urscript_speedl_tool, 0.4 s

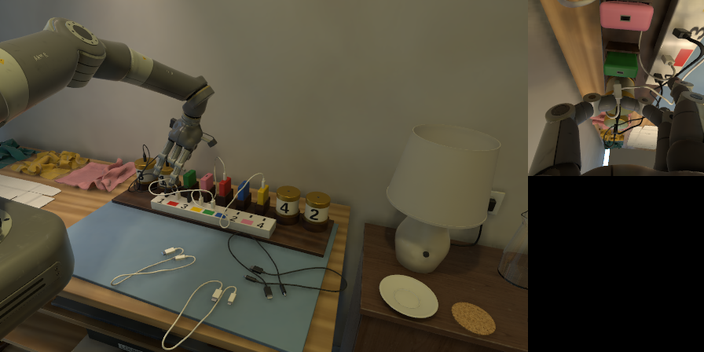R -275 481 1040, -30 94 19, -34 8 -94, 6, tips 0 -12 158, 30 95 177, 0 17 160, -30 94 176. Base. Camera 627, 2 45 89, 100 -4 0

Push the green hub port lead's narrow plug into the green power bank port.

speedl(in_tool([0.028, 0.001, 0.012, 0.00, 0.00, 0.00]), a=5)
rq_move(255)
set_thumb([0.000, 0.002, -0.001])
set_index([0.000, 0.000, 0.000])
set_middle([0.000, -0.001, -0.003])
set_ring([0.000, 0.000, 0.000])
set_base([0.000, 0.000, 0.000])
